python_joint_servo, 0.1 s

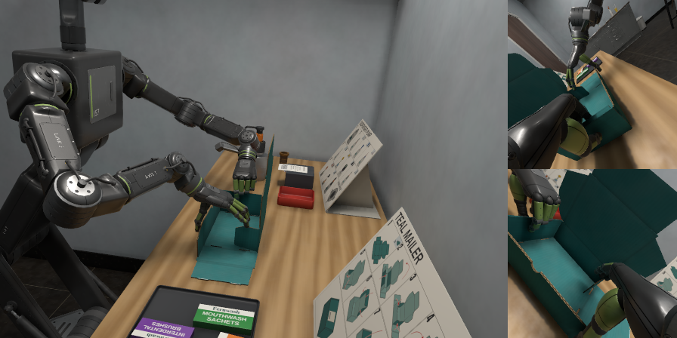R joints 47 41 -74 115 16 -64 61, 470 -87 865, 17 5 -98, 94 30 17, 96, tips 15 -20 119, 21 113 121, 4 113 121, -13 112 118, -28 109 99. L joints 49 41 -63 78 112 -59 -75, 483 128 852, 3 -26 -96, -2 96 -26, 2, tips 16 -31 123, 17 -50 121, 7 -46 61, -10 -43 56, -22 -42 51. Torso joints 456. Base. Camera 634 -1111 1394, -8 94 -32, 99 12 8
right.servo_j([0.818, 0.708, -1.289, 2.005, 0.277, -1.115, 1.066])
right.gripper.move(0.096)
right.move_thumb(0.015, -0.020, 0.119)
right.move_index(0.021, 0.113, 0.121)
right.move_middle(0.004, 0.113, 0.121)
right.move_ring(-0.013, 0.112, 0.118)
right.move_little(-0.028, 0.109, 0.099)
left.servo_j([0.864, 0.723, -1.092, 1.365, 1.948, -1.022, -1.316])
left.gripper.move(0.002)
left.move_thumb(0.016, -0.031, 0.123)
left.move_index(0.017, -0.050, 0.121)
left.move_middle(0.007, -0.046, 0.061)
left.move_ring(-0.010, -0.043, 0.056)
left.move_little(-0.022, -0.042, 0.051)
torso.move(0.456)
base.move(0.000, 0.000, 0.000)

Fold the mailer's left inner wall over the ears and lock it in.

right.servo_j([0.823, 0.702, -1.294, 1.979, 0.326, -1.112, 1.052])
right.move_middle(0.004, 0.113, 0.122)
right.move_ring(-0.012, 0.099, 0.122)
right.move_little(-0.029, 0.112, 0.097)
left.servo_j([0.842, 0.697, -1.095, 1.314, 1.960, -1.029, -1.353])
left.gripper.move(0.000)
left.move_thumb(0.019, -0.062, 0.110)
left.move_index(0.021, -0.034, 0.112)
left.move_middle(0.007, -0.046, 0.062)
left.move_ring(-0.010, -0.043, 0.057)
left.move_little(-0.021, -0.042, 0.051)
